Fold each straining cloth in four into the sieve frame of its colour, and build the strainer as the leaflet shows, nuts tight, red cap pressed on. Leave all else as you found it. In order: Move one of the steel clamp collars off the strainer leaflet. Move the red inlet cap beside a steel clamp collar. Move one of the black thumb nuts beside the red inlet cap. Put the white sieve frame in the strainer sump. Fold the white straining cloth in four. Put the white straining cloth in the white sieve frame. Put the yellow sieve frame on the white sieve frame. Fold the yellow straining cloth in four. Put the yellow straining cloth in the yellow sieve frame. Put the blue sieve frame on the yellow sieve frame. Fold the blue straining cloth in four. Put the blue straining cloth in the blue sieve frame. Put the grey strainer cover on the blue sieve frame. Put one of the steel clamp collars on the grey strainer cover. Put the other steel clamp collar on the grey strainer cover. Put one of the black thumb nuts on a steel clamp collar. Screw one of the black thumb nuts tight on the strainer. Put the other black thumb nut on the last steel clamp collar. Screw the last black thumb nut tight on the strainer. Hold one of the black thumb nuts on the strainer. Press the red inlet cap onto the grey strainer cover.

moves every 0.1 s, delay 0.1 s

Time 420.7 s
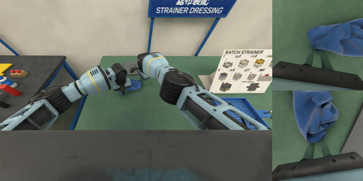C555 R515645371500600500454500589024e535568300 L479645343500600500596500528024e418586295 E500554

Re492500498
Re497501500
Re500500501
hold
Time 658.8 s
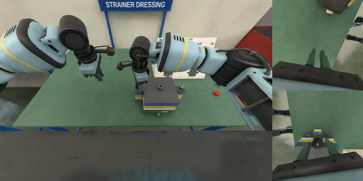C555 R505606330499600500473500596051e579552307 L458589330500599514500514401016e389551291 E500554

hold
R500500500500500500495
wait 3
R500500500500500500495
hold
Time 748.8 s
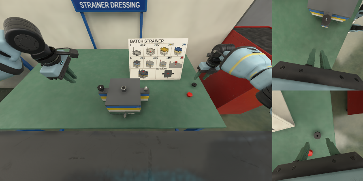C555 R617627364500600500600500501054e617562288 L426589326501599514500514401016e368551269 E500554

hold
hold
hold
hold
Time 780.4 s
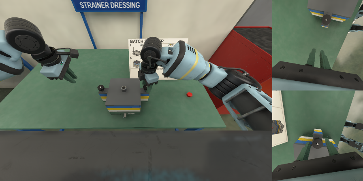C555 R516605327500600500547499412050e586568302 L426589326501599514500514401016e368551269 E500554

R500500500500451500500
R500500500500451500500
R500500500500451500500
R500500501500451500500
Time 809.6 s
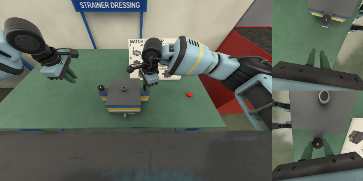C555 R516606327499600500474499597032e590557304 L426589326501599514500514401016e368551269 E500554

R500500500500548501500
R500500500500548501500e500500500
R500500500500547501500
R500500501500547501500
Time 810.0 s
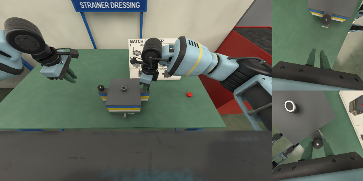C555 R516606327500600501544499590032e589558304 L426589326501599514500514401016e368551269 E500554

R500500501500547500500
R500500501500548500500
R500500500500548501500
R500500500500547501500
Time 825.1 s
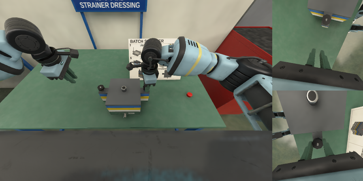C555 R516606327500600500489500599033e589557304 L426589326501599514500514401016e368551269 E500554

R500500500500507500500
R500500500500507500500
R501500500500507500500
R501500500500507501500
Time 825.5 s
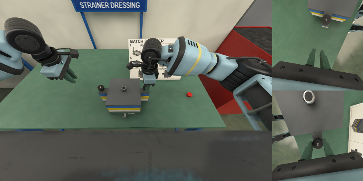C555 R516606327500600500496500600033e589557304 L426589326501599514500514401016e369551269 E500554

R500500500500507500500
R500500500500506500500
R500500500500507500500
R500500500500510500500
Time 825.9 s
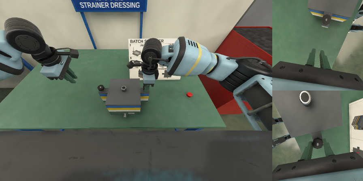C555 R516606327499600500502500600033e589558304 L426589326501599514500514401016e368551269 E500554

R500500500500512500500
R500500500500509500500
hold
hold
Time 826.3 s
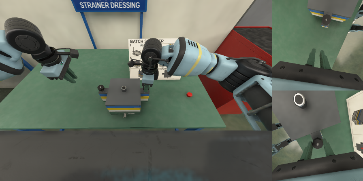C555 R516606327499600500514500599034e589558304 L426589326501599514500514401016e368551269 E500554

R500500500501502500520
hold
R500500500500501500500
hold
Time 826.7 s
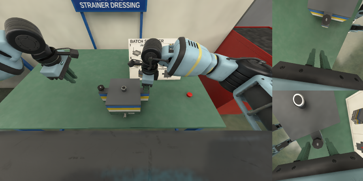C555 R516606327499600501515499599054e589558304 L426589326501599514500514401016e368551269 E500554

hold
hold
R500493500 L502500500500500500538
R500486500 L504500500499499500500
R500477500 L506500500
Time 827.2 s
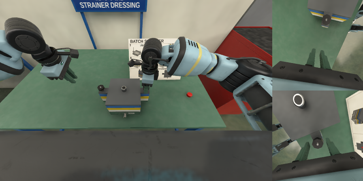C555 R516605327500600500515500599054e589557304 L426589326501599514500514401021e369551269 E500554

R501472500500501500500 L508500500499498500500
R506472501500504500500 L510500500498498500500
R513479502500508500500 L511500500498498500500
R520489503500512500500 L512500500498498500500
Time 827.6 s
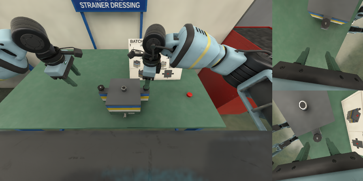C555 R518593328499600501519499598054e591551304 L430589326500599512503512401054e372551274 E500554

R525497504500515500500 L513500500498497500500
R527500505499516500500 L513500501498497500500
R527500505499516500500 L512500501498498500500
R526500504500516500500 L511500500498498500500
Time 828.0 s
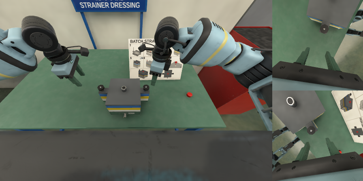C555 R528591330499600500541500591054e600551300 L435589327500600509507509401054e375552278 E500554

R526500504500517500500 L512500499498498499500
R526500504500517500500 L512500500498497499500
R527501504500516500500 L512500500498497500500
R527501505500516499500 L512500500498498500500
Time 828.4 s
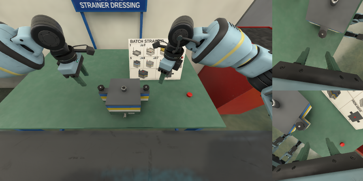C555 R540591331499600501562500578054e608551296 L441589327500600506511506401054e379552282 E500554

R526500505500516499500 L512500500498498500500
R526500505500516500500 L512500501498498500500
R527501505500517500500 L512500501498498500500
R529505505500516500500 L512501500498497500500
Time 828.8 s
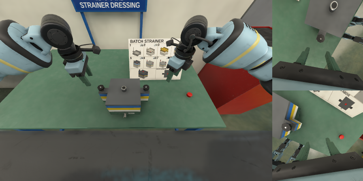C555 R552592333500600501580500561054e615552291 L446589327500600503514503401054e383552286 E500554

R532509505500515500500 L511502500498498500500
R535514506500515500500e519502483 L509503500498498500500
R538517507500515500500 L509505500
R539519507500515500500 L507508500
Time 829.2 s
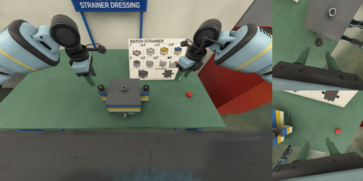C555 R566596336500600501592500540054e623553284 L450590327500600500517500402054e386553289 E500554

R539520506500515500500 L506510500
R539519506500515500500 L504511500
R539519506500514500500 L503511500
R538521506500514500500 L502511500
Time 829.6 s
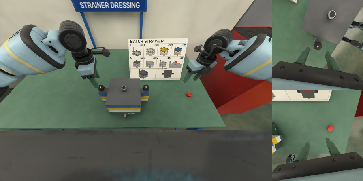C555 R581604338500600500598500521054e628555278 L452594327499600500517500402054e387555290 E500554

R535523506500513500500 L501511500
R528528505500509500500 L500512500e498502498
R520533503500505500500 L500512500
R513532501 L500510500
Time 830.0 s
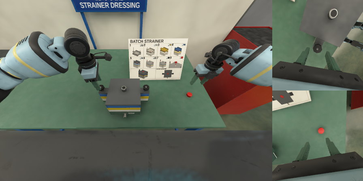C555 R597616341500600500600500502054e632560272 L453600327500600500517500402054e387557289 E500554

R508528501501501499500 L500508500
R505520501 L500505500
R502514500500500500500 L500504500
R501506500
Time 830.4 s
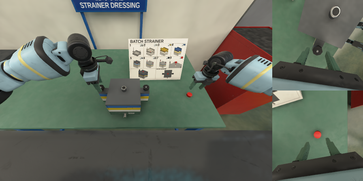C555 R600627341500600500600500501054e632563272 L453603327500600500517500402054e387558289 E500554

hold
R500500500
hold
hold
L500501500500498500500
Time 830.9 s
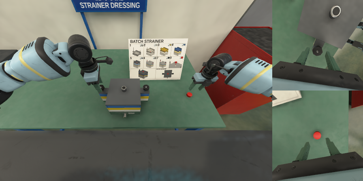C555 R600628341500600500600500501054e632563272 L453603327500600500517500402054e387558289 E500554

L499502500500495500500
L499502500500493500500
L500502500500491499500
L500503500500489499500
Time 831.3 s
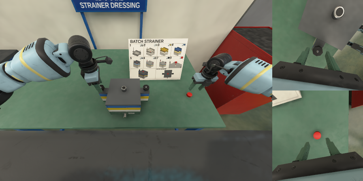C555 R600628341500600500600500501054e632563272 L453604327500600500527500404054e387559289 E500554

L499504500500487500500
L499504500500487500500
L500504500500487500500
L500504500500489500500
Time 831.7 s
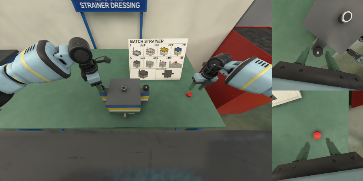C555 R600628341500600500600500501054e632563272 L453606327500600500545500411054e387560288 E500554

L500503500500491500500
L500502500500493500500
L500501500500496500500
hold
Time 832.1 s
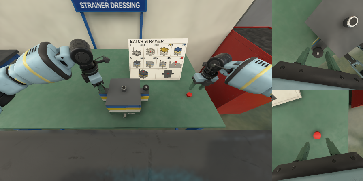C555 R600628341500600500600500501054e632563272 L453607327500600500555500416054e387561288 E500554

hold
hold
L500500500500500500460
L500500500500500500460
L500500500500500500460
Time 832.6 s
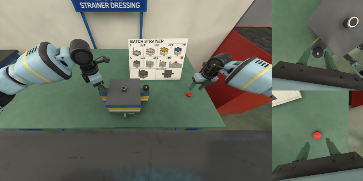C555 R600628341500600500600500501054e632563272 L453607327500600500555500416034e387561288 E500554

L500500500500500500466
hold
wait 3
L500500500500505500500
L500500500500511500500
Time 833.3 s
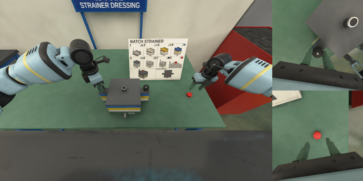C555 R600628341500600500600500501054e632563272 L453607327500600500554500416033e387561288 E500554

L500500500500515500500
L500500500500515500500
L500500500500512500500
L500500500500508500500
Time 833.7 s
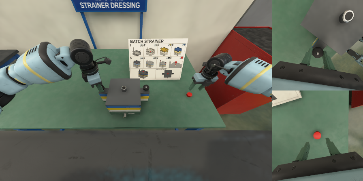C555 R600628341500600500600500501054e632563272 L453607327500600500538500407035e387561288 E500554

L500500500500506500500
L500500500500506500500
L500500500500506500500
L500500500500506500500
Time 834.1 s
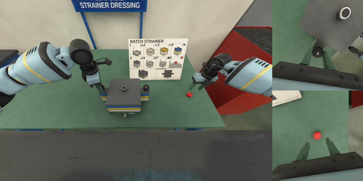C555 R600628341500600500600500501054e632563272 L453607327500600500531500405035e387561288 E500554

L500500500500509500500
L500500500500513500500e499496501
Re501497500 L500500500500515500500
L500500500500514500500
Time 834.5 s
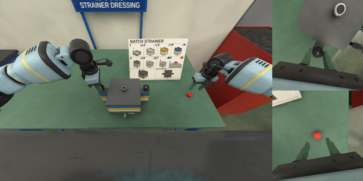C555 R600628341500600500600500501054e632562272 L453606327500600499515499401035e386559288 E500554

L500500499500514500500
L500500499500513500500
L500500499500508500500
L500500499500503500500
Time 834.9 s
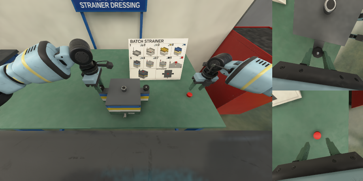C555 R600628341500600500600500501054e632562272 L453606327500600500499500400034e386559288 E500554

hold
hold
L501500499500500500520
hold
hold
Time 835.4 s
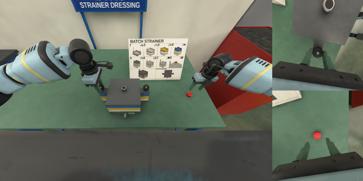C555 R600628341500600500600500501054e632562272 L453606327501600500498500400042e386559288 E500554

hold
hold
hold
R500501500 L499495500
R500503500 L499490500
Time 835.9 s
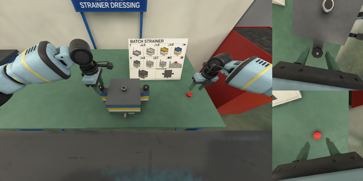C555 R600628341500600500600500501054e632562272 L453607326500600500498500400054e386559288 E500554

R500506500 L500484500
R499508499 L500480500
R499509499 L498477500
R499510500 L494476499
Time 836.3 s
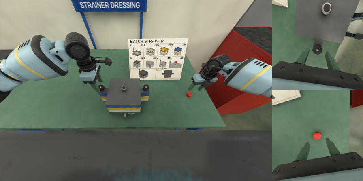C555 R600631341500600500600500501054e632563272 L452599326500600500498500400054e386556289 E500554

R500510500 L486481498
R499510500 L479488497
R499510500 L474493497
R499510500 L471495496
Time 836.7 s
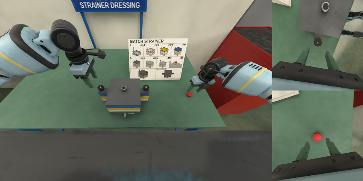C555 R600635341500600500600500501054e631565272 L446592326501600500498500400054e381553284 E500554

R500510500 L470496496
R500510500 L470496496
R500510500 L471495496e484493481
R500511500 L471495496
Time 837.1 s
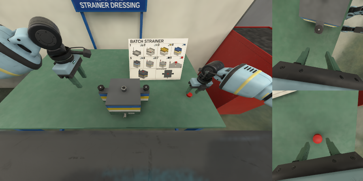C555 R600639341500600500600500501054e630566272 L434590324501600500498500400054e375552278 E500554

R500511500 L470495496
R500511500 L471496496
R500508500 L475496497
R500507500 L480497498
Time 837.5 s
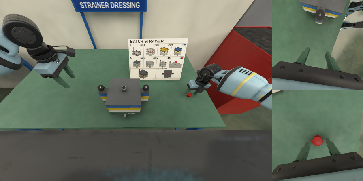C555 R600644341500600500600500501054e629569273 L420588322501600500498500400054e367550267 E500554

R500505500 L486498498
R500503500 L491499499500500501500
L495499500
R500501500
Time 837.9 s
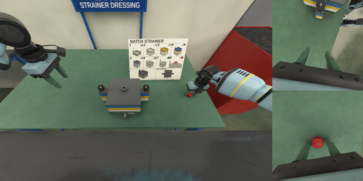C555 R600646341500600500600500501054e629569273 L415587322500600500498500400054e366550265 E500554

L500500500
hold
hold
R500500500500500500460
R500500500500500500460
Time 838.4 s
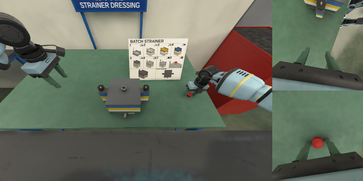C555 R600646341500600500600500501052e629569273 L414587322500600500498500400054e366550265 E500554

R500500500500500500460
R500500500500500500490
R500500500500500500490
R500500500500500500490
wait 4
R500493500
